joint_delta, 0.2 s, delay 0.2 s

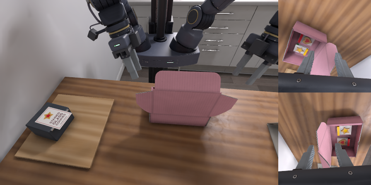R joints -16 28 -2 80 -3 61 -73, 548 -87 258, 20 32 -93, -98 8 -18, 45. L joints 30 23 32 86 -15 63 -64, 523 260 227, 20 -31 -93, 91 41 6, 45. Torso joints 508. Base. Camera 931 -27 563, -68 -10 -72, -9 99 -4

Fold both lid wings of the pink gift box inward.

R495642485296480700514500 L347680486212363777367500 B500500500
